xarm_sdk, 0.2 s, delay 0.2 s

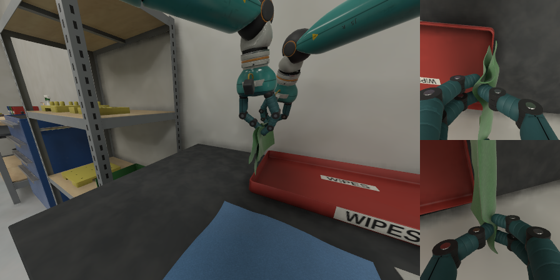R 740 -172 169, 52 2 -85, 43 86 28, 0, tips 0 -3 144, 12 10 147, -12 10 144. L 583 -84 168, 20 -15 -97, 42 90 -5, 0, tips 0 -7 139, 12 -20 146, -12 -18 146. Base. Head 5 15. Camera 201 8 234, 96 8 -26, 9 -100 0
right.set_servo_cartesian([740.1, -171.5, 169.0, 161.5, 26.2, 145.2])
right.set_gripper_position(0)
right.move_thumb(0.0, -2.8, 144.3)
right.move_index(11.5, 9.8, 147.4)
right.move_middle(-11.5, 10.2, 144.4)
left.set_servo_cartesian([583.5, -84.3, 167.7, -176.8, 14.0, 155.7])
left.set_gripper_position(0)
left.move_thumb(0.0, -6.6, 139.1)
left.move_index(11.5, -20.2, 145.8)
left.move_middle(-11.5, -17.6, 145.6)
base.move(0.0, 0.0, 0.0)
head.move(5.0, 15.0)

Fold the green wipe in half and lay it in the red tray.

right.set_servo_cartesian([740.1, -173.5, 156.0, 160.3, 24.7, 145.1])
right.move_thumb(0.0, 17.0, 132.0)
right.move_index(11.5, -11.8, 137.6)
right.move_middle(-11.5, -1.0, 139.6)
left.set_servo_cartesian([580.9, -86.6, 156.2, -177.0, 13.4, 155.7])
left.move_thumb(0.0, -16.2, 133.6)
left.move_index(11.5, -5.4, 140.4)
left.move_middle(-11.5, -2.6, 139.5)
base.move(0.0, 0.1, 0.0)
